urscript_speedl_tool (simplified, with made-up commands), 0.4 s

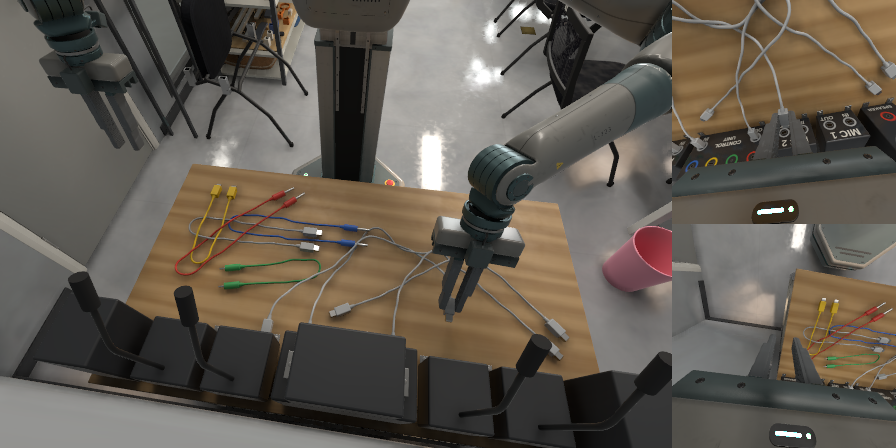R -421 489 495, -2 99 -17, 99 0 -13, 30. L 212 603 201, -9 91 -41, 98 0 -20, 17. Base. Camera 693, 0 85 52, 100 0 0

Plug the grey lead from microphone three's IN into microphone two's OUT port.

right: speedl(in_tool([0.000, -0.002, 0.000, 0.00, 0.00, 0.00]), a=5)
right: rq_move(194)
left: speedl(in_tool([-0.053, -0.018, 0.124, -0.03, -0.02, -0.08]), a=5)
left: rq_move(255)
set_base([0.000, 0.000, 0.000])
